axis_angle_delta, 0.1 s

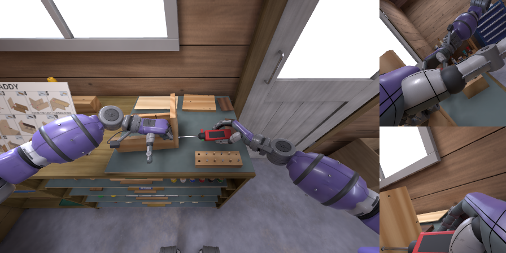R 478 -109 88, 9 87 -48, 94 8 33, 36, tips 8 18 124, 21 68 124, 4 70 124, -13 72 121. L 453 77 73, 6 -42 -91, -7 90 -42, 6, tips 123 -19 41, 20 -42 64, 5 -38 59, -10 -38 59. Base. Head 0 49. Camera 158 -1 501, 66 0 -75, 0 -100 0

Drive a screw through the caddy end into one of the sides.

right position: -0.4 1.1 -0.2; rotation: 0.21 0.58 0.79 1.8; gripper: 2.1; thumb: 1.0 3.9 -1.3; index: 0.0 -1.7 -0.4; middle: 0.1 -1.1 -0.3; ring: 0.0 -0.6 -0.1
left position: -0.1 -0.4 -1.5; rotation: 0.56 0.77 -0.30 1.8; gripper: 0.6; thumb: 0.1 0.0 0.0; index: 0.0 0.0 0.0; middle: -0.1 -0.2 0.7; ring: 0.0 0.0 0.0
base: 0.0 0.0 0.0
head: -0.2 -0.2
